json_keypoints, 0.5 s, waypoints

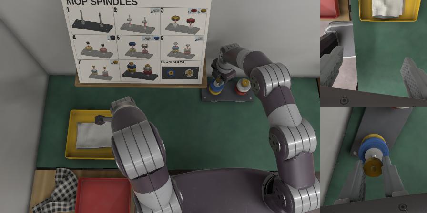R 548 -102 147, 0 -1 -100, -87 -49 0, 28. L 307 266 309, -1 0 -100, 96 -27 -1, 93. Base. Camera 55 184 1287, 32 -2 -95, -8 -100 -1
{"right": {"points": [547.4, -100.4, 267.1, 568.6, -89.8, 147.1, 526.4, -113.3, 147.2]}, "left": {"points": [307.5, 266.5, 429.4, 361.1, 251.1, 309.1, 252.4, 281.1, 309.7]}, "base": [0.0, 0.0, 0.000]}

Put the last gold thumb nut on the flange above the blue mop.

{"right": {"points": [546.6, -100.4, 254.9, 555.5, -96.7, 134.8, 538.0, -106.4, 134.9]}, "left": {"points": [307.5, 266.2, 429.4, 361.1, 251.1, 309.1, 252.4, 281.0, 309.8]}, "base": [0.0, -0.1, 0.000]}
